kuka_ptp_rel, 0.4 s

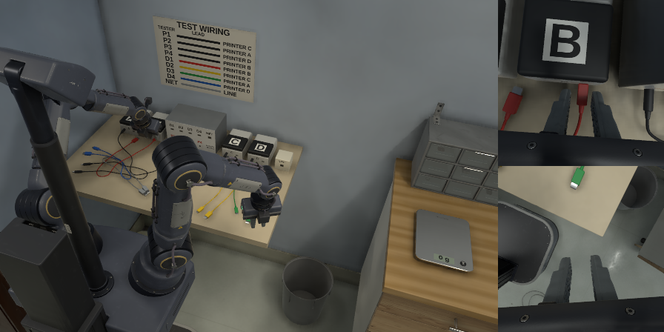R joints 55 -10 13 125 -1 48 -73, 275 -386 135, 18 11 -98, 50 -87 0, 22. L joints -1 51 3 78 -43 32 31, 661 186 40, 43 0 -90, 0 -100 0, 23. Torso joints 516. Base. Camera -548 -595 1116, 72 21 -66, 31 -95 3

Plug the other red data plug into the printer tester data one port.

R: PTP_REL {A1 -0.02, A2 0.03, A3 0.07, A4 -0.04, A5 -0.05, A6 0.02, A7 0.12}
L: PTP_REL {A1 9.02, A2 -5.89, A3 7.55, A4 2.02, A5 3.56, A6 2.83, A7 -15.51}
L: GRIP(26.1)
